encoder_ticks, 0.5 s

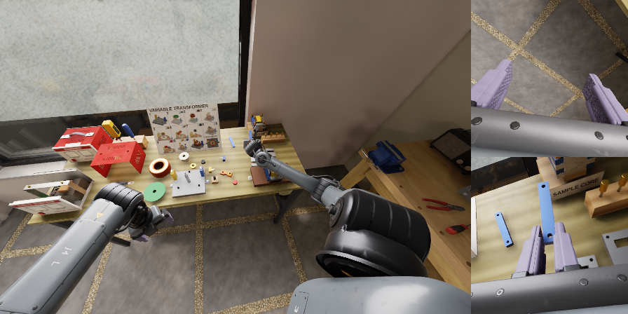R joints -7 39 6 89 18 -58 -130, 475 -686 974, 40 -71 -57, -87 -49 0, 16. L joints 97 -5 -119 67 -65 18 -35, 533 -39 1031, 0 -1 -100, -33 -94 1, 94. Torso joints 544. Base. Head -58 52. Camera 200 -64 1671, 33 -52 -79, -85 -53 0
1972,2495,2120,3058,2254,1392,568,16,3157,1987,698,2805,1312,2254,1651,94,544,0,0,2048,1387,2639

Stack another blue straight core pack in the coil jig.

1678,2433,2277,3296,2241,1428,565,0,3156,1986,698,2805,1312,2253,1651,94,545,0,0,2048,1387,2639
